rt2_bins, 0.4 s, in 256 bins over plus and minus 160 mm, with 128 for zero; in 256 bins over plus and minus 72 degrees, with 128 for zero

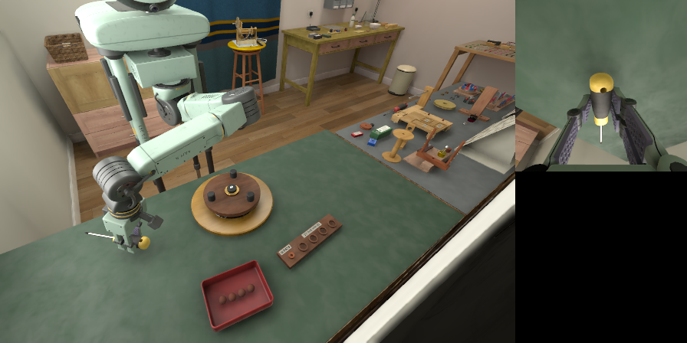R 614 -295 57, -18 -17 -97, 70 -72 0, 32. Base. Camera 1083 -218 619, -61 43 -67, 56 83 2

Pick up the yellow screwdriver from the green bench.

0 138 184 168 136 119 86 255 128 128 128
